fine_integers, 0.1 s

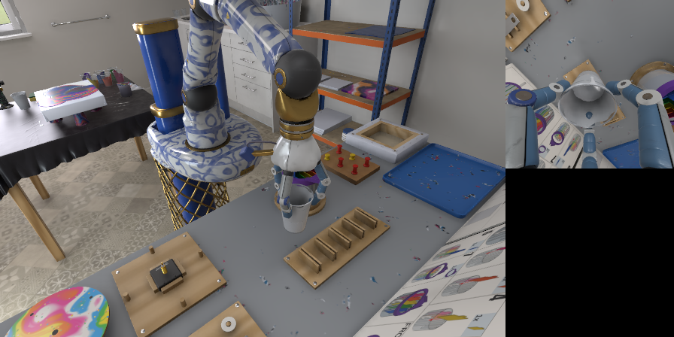R 567 -92 172, 2 -4 -100, -41 91 -5, 57, tips 0 -39 146, 30 17 146, -32 18 147. Camera 887 -426 570, -66 49 -56, 63 77 -7
56694,-9193,17205,-6572,30574,-731,5734,0,-3911,14588,2974,1675,14624,-3221,1775,14663

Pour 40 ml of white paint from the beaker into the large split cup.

53871,-5905,19500,-6560,30508,-1292,4235,0,-2658,14261,788,1007,13920,-940,665,13886
